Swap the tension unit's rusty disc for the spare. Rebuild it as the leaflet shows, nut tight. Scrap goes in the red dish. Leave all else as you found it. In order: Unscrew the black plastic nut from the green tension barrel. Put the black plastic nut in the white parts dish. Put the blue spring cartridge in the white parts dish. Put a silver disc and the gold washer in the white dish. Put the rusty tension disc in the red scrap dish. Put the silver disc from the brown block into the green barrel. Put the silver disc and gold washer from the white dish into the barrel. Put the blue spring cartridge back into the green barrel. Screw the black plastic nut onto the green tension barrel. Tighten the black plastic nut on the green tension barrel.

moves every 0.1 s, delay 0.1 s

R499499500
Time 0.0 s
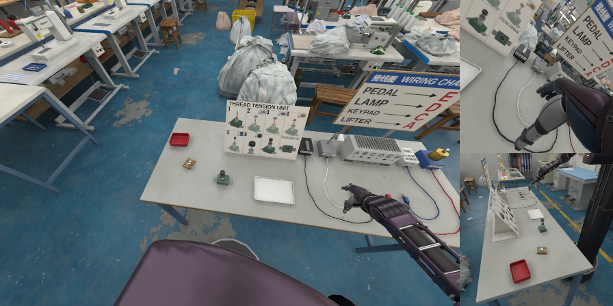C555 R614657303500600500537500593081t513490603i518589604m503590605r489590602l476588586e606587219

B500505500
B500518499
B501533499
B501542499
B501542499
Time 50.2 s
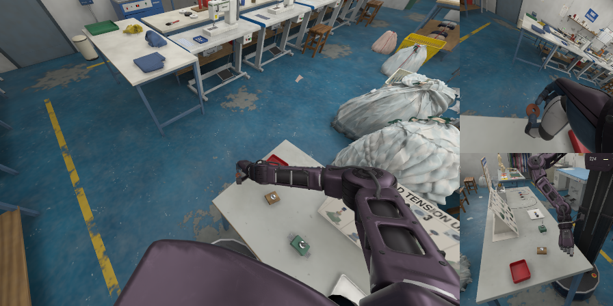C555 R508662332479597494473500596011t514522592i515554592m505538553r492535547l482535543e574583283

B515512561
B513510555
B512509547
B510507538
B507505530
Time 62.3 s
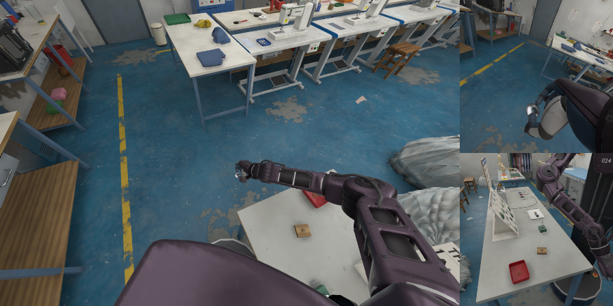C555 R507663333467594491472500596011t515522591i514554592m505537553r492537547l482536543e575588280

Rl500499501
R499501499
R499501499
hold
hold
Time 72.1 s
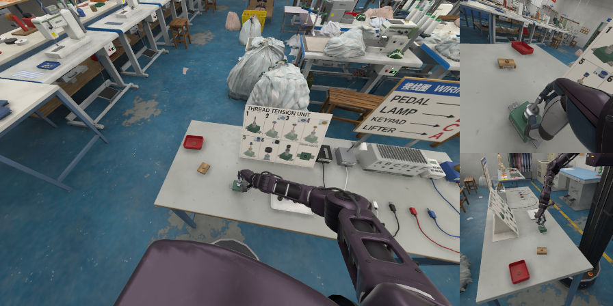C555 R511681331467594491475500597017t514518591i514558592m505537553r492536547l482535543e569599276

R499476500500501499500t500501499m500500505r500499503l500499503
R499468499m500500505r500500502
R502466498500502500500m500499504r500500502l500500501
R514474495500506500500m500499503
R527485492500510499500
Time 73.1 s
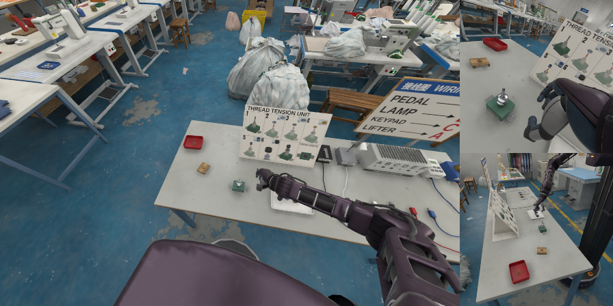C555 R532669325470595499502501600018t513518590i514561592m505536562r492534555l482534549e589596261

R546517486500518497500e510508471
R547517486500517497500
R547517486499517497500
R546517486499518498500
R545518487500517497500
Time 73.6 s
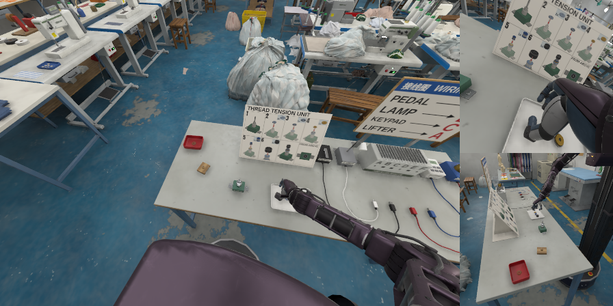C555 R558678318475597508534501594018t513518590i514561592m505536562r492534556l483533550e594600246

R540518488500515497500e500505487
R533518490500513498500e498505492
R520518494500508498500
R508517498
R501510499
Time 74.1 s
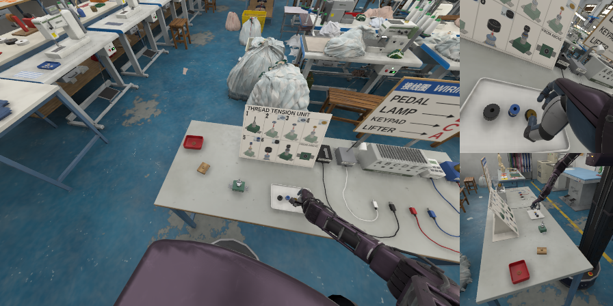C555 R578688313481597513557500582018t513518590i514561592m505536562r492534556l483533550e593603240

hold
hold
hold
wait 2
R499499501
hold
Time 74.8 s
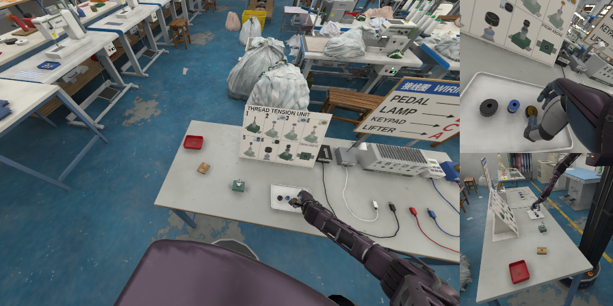C555 R579690313482598513557500582018t513518590i514561592m505536562r492534556l483533550e592604240

hold
hold
R499506501
R499513502
R500513501
R500510501
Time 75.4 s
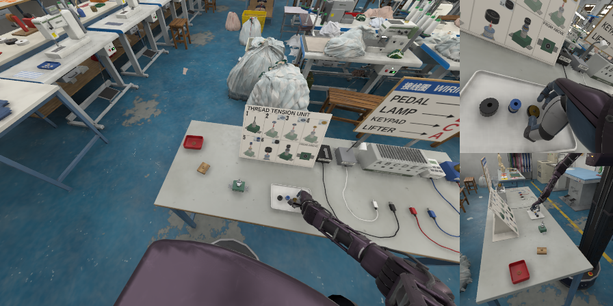C555 R579692313482598513557500582018t513518590i514561592m505536562r492534556l483533550e590606241

R499505500500501500500
hold
R499501499
hold
Rt501505500i501495500
hold
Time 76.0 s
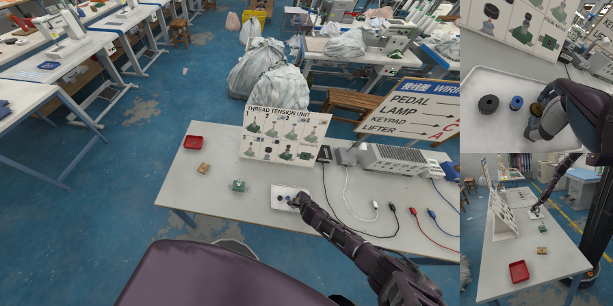C555 R579696314482597513558500582018t513518590i514561591m505536562r492534556l483533550e588608242

hold
Ri500495500
Ri500498501
Rt500499500i500499500
R499501500t500503499i501496498m500500498r500500498l500500499
Rt500507497i501492496m500500497l500500498
R499499500t500508497r500500497
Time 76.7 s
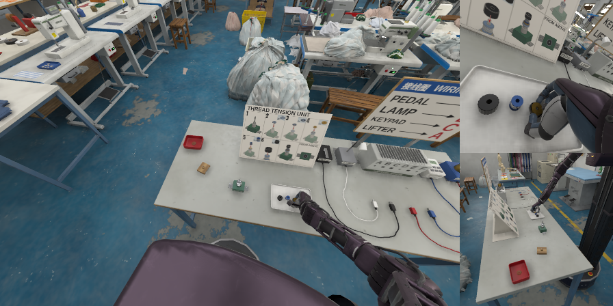C555 R579696314482598513558500582012t514522590i515555591m505536562r492533555l483533550e588608242

R499492500t501510497i502490496m500500497l500500498
R497482501500499500500t501508498i502491497m500500497r500500498l501500498
R488472503500495500500t500505498i501494498r500500498
R476468507500491501500i500495498m500500497r500500498l500500498e515483504
R463472510500487502500r500500498l500500498e509486511
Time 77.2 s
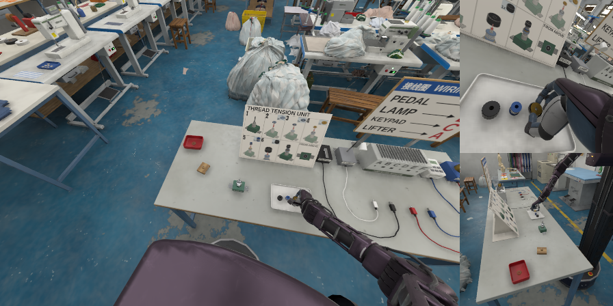C555 R578691314482597513557500582011t515522591i515555592m505536557r492533552l483533547e592604240

R455479512500484503500i501494498m500500497r499500498e502492515
R451483513500483503500t500504498i501495498r499500498l500501498e497495519
R449485513501482503500m500501498r500501498e495496522
R449485514501482503500
R450485514500482503500r500501499l500501500
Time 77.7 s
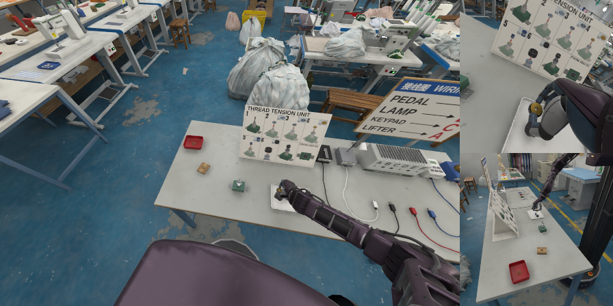C555 R553677320474596507529501596011t514523591i515555592m505537553r492533549l482534544e593600249

R449485513500482502500r500501499l500501500
R449486513501482502500e485491532
R450486513500482503500r500501499e483489534
R452487513500483503500e481488534
R456492512500484502500t500505498i501494498r499501500
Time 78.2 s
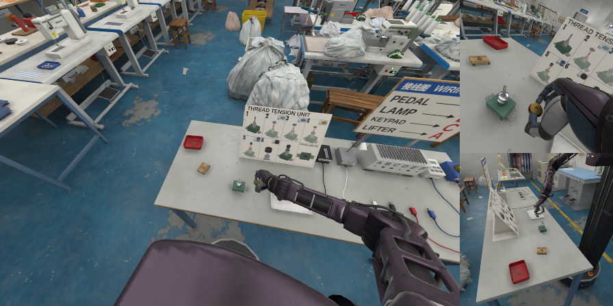C555 R529670326470595499499501600011t514523591i515555592m505537553r492535548l482535543e585596265

R463498510500487502500t500506497i501493497
R475505507501491502500t500507497i501492496
R487509503501496501500t500509496i501491495r500501499l500500499
R495507500500499500500t500507497i501491496
Rt500504498i501495498
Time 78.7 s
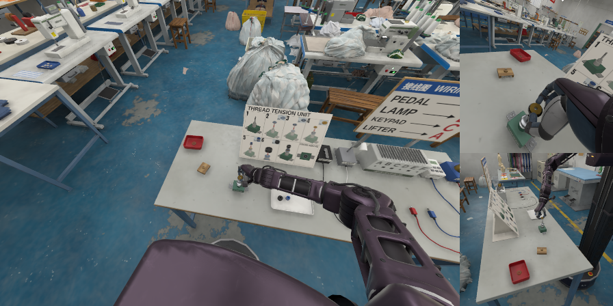C555 R510670331467594492475500597011t514523591i514555592m505537553r491536547l482535543e575594276

hold
hold
Rr500500501l500500501
R499500499
hold
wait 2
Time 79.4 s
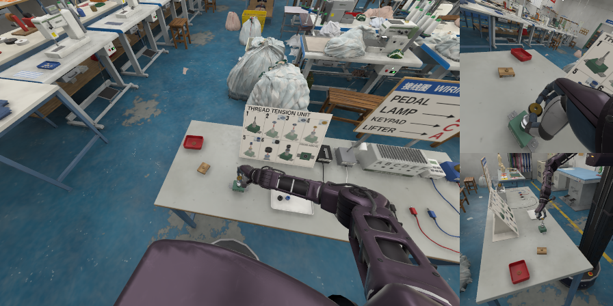C555 R509671331467594492475500597011t514523591i515555592m505537553r491536548l481535543e574594276

R500500499
R500501499
hold
R499501499
R499501499
R499502499
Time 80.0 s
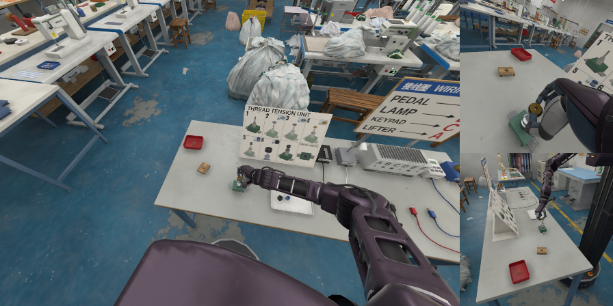C555 R510671331467594492475500597011t514523591i515555592m505537553r491536548l481535543e574595276

R499503500
R499503500
R499503500
R499503500
R499504500
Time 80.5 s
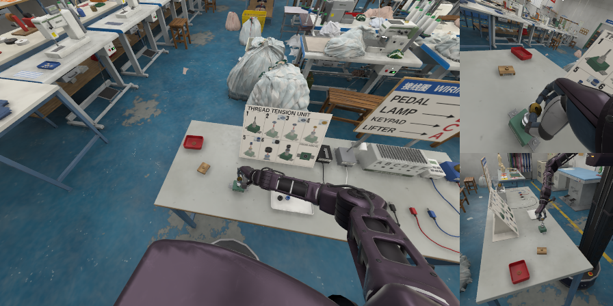C555 R510673331467594492475500597011t515523591i515555592m505537553r491536548l481535543e574595276

R499504500
R499504500
R499504500
R499503500
R499503500
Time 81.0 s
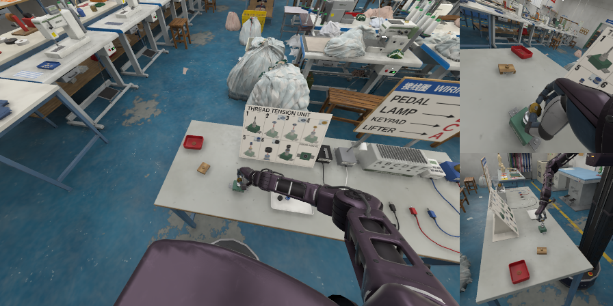C555 R510675331467594492475500597011t515523591i515555592m505537553r491536548l481535543e573597276

R500503500
R500504500
R499500500t499505498i501494498
Rt499504498i501495498
hold
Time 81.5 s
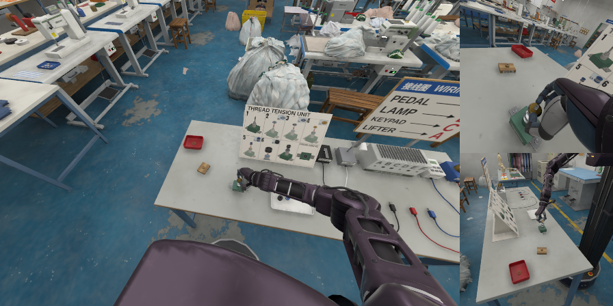C555 R510676331467594492475500597011t514523591i515555592m505537553r491536548l481535543e572597275

hold
hold
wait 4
R499501499
R499504499
R499505500
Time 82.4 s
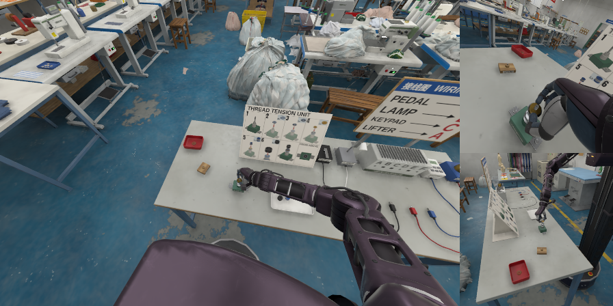C555 R510676331467594492475500597011t514523591i515555592m505537553r491536548l481535543e572598275

R499505500
R499505500
R499506500
R499505500
R499504499
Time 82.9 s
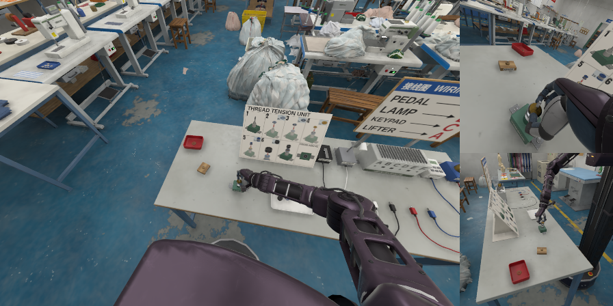C555 R510679331467594492475500597011t514523591i515555592m505537553r491536548l481535543e570599275

R499503499
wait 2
Rt500503499i500496499m500500501
Rt501499504i499501505r500499500
Rt501489512i498515513m500500504r500499502l501500501
Rt499477514i497529512m500499506r500498503l500500502
Rt498473509i499527506m500499507r500498506l501499504
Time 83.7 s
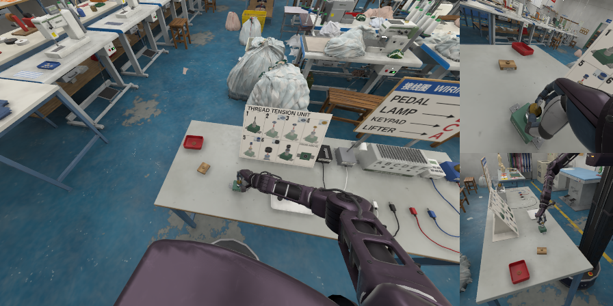C555 R510680331467594492475500597016t515520596i514559599m505537554r492536548l482535544e569600275

Rt499479502m500500505r500499503l501498505
Rt499489498i501507498m500500503
Rt500494498r500500502
Rl500500501
Rt500501500i500500501r500500502l500500501
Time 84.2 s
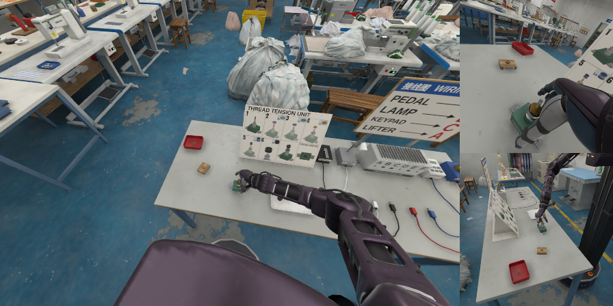C555 R510680331467594492475500597058t513491604i513588604m505536562r492534553l482533549e569600275

R499493500t500516501i500483501
R499481500r500500501
R500472500t500514500i500488500
R500468500t500512500i500489500
R507471497500502499500t500506500i500494500
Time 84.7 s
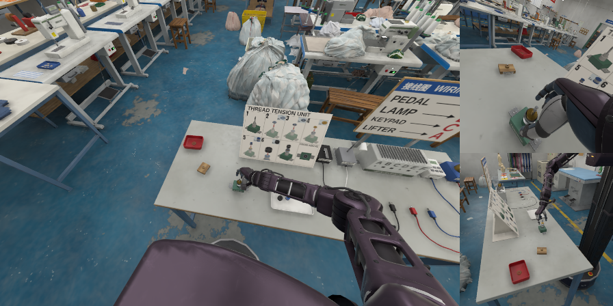C555 R510673331467594492476500597036t513506604i513572605m505536562r492534555l482533550e573596275

R518479494499506497500t500507500i500493500r500500499e521488493
R529491492499511495500i500495500r500500501e521495486
R537503490499514494500i500495500r500500501
R541511489499515493500t500503500r500500501
R541513489499515492500t500501500i500499500
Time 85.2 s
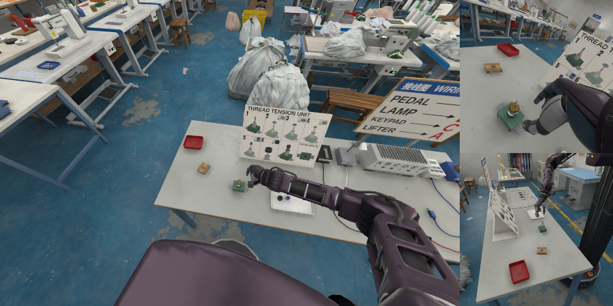C555 R522665328473596496490502600022t513515604i513562605m505536562r492534556l482533550e584593269

R540513489499516492500t500507499i501493499m500500499r500500499l500500499e512505480
R541513489499516492500t499500500i500499500m500500501l501500500
R541514489498516493500t500506499i500493499m500500499r500500499l500500499
R541513489499515493500t499499500i499503500m500500501l500500501
R541514489499515492500e506503486
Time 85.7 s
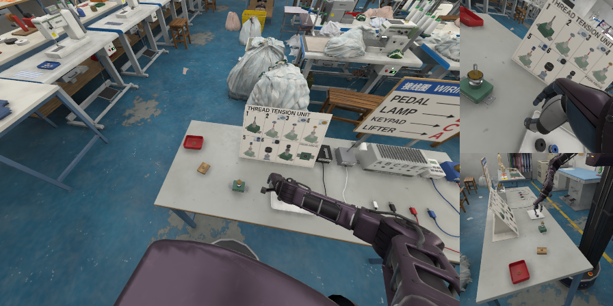C555 R543672323484599500517503598016t513519604i513558605m505536562r492534555l482533550e590596258

R541514490499516492500t500498501e504502489
R537515491499514493500e502504490
R533516491499512494500e500506492
R522517494499509496500
R510516497
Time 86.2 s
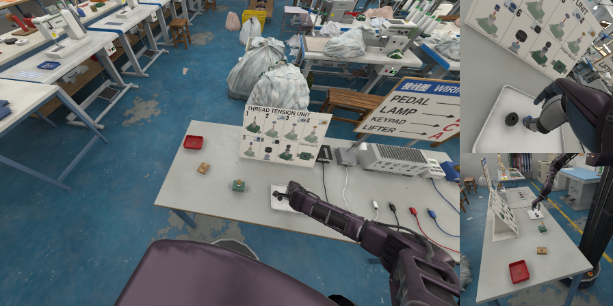C555 R567681317498600500546501589017t513518605i512560605m505536563r492534555l482533550e592598252

R502512499500501499500
hold
hold
R499500500
R498506499
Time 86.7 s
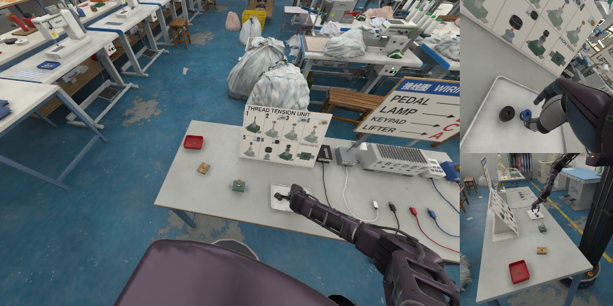C555 R570686316500600500549501587017t513518605i512560605m505536563r492534555l482533550e590601252

R498512499
R498512499
R498509499
R499505499
hold
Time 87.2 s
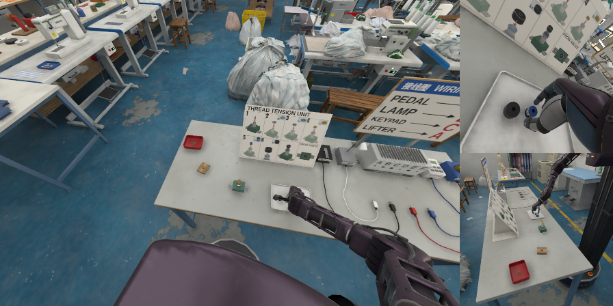C555 R570691316500600499549501587017t513518605i512560605m505536563r492534555l482533550e587603252

hold
hold
Rt500506500i500496501
hold
Rt500506500i500495500
Rt500505500i501493500
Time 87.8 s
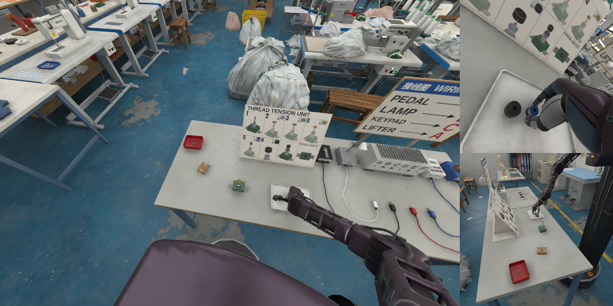C555 R570691316500600500549501587011t513523605i512557606m505536563r492534555l482533550e587604252

Rt500505500i501493500
Rt500505500i501494500
Rt500504499i500495499
Rt501510496i501490496m500500498r500500499l500500498
Rt501516494i502484493m500500497r500500497
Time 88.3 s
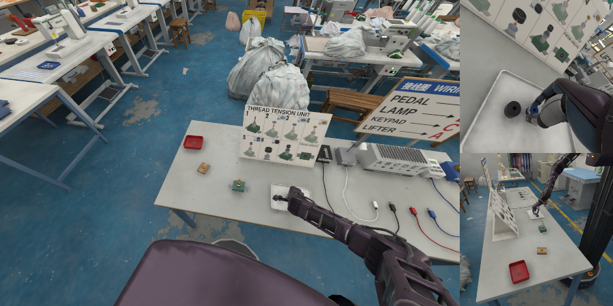C555 R570691316500600500549501587005t513526605i513552606m505536563r492534555l482533550e587604252

Rt502517493i503484493l501500498
R499495500t502517494i503484494m500500497l501501498
R499487500m500500497r500500498
R492477502500498499500r500500498l500500498e511488502
R481468505500494499500m500500497r500500498l500500498e511485505
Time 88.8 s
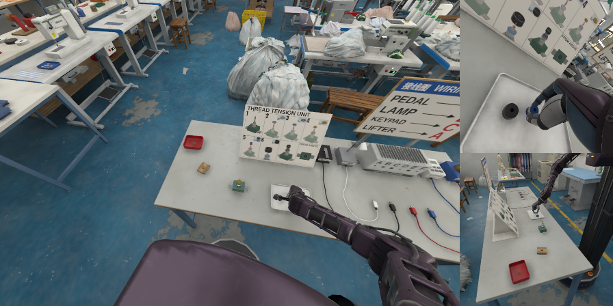C555 R570687316500600500549500587004t513527604i514551605m506536558r492534552l483534547e589603251

R468467508500489500500e506487509
R458474511500485500500m500500497r500500498l500500498e498492514
R450480513500482500500e492496520
R448483513500481500500e488497522
R448483513499481500500m500501499r500501499l500501499e486496524
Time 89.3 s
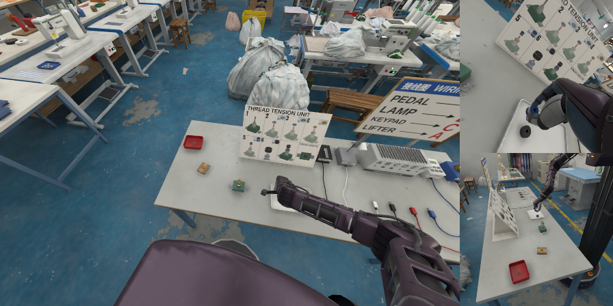C555 R549673321501600500525500597004t513527604i514551605m506536554r492534549l482533544e590597258

R449483513500481500500e484495525
R448484512500481501500e481495526
R448484512500481501500e479494526
R452487512500483500500m500500499r499501499l500501499e477494525
R458494511500485500500e477496521
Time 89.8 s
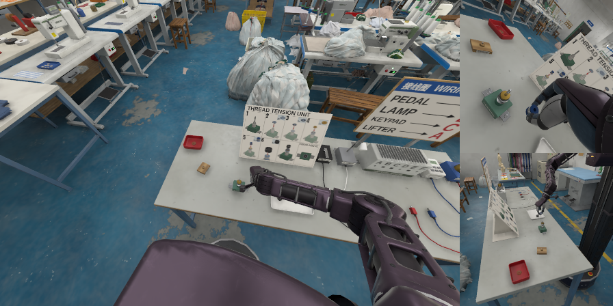C555 R524665327500600500493500600005t513527604i514551605m506537553r492534548l482534544e580595272

R468501508500488500500e479499515
R481508505500493500500
R491508502500497500500
R496504500
hold
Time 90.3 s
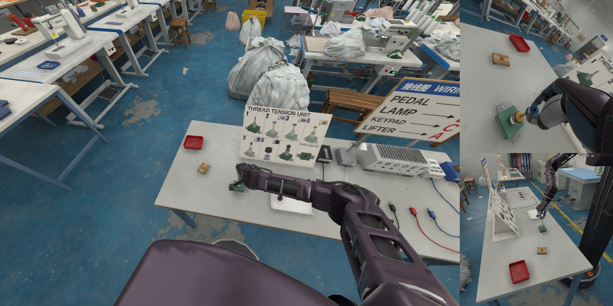C555 R510667331501600500475500597005t513527604i514551605m506537552r491535547l481535543e570595278

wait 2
R500500499
R500501498
R500501498
hold
R499501499
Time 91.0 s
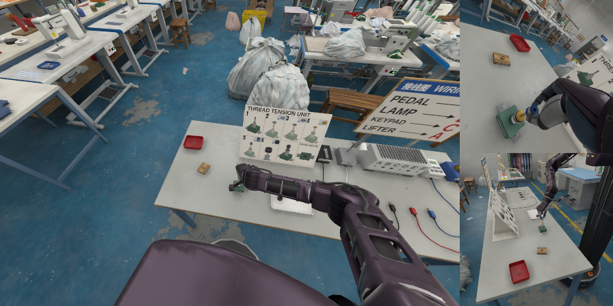C555 R510667331500600500475500597005t513527604i514551605m506537552r491535547l481535543e570595278

R499502499
R499503500
R499503500t503517494r500501500
R499503500
R499503499
